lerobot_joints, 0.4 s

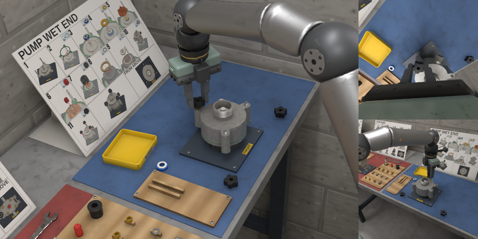R joints 32 32 11 74 -6 75 14, 572 -245 978, 0 0 -100, -56 -83 0, 28. Torso joints 405. Camera 71 607 1714, 43 -65 -62, -87 -49 -8
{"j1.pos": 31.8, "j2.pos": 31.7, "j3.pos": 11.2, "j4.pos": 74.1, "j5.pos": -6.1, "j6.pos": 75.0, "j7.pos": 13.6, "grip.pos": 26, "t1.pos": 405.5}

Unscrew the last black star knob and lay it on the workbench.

{"j1.pos": 38.8, "j2.pos": 32.6, "j3.pos": 21.8, "j4.pos": 74.3, "j5.pos": -11.6, "j6.pos": 75.4, "j7.pos": -30.0, "grip.pos": 0, "t1.pos": 405.6}
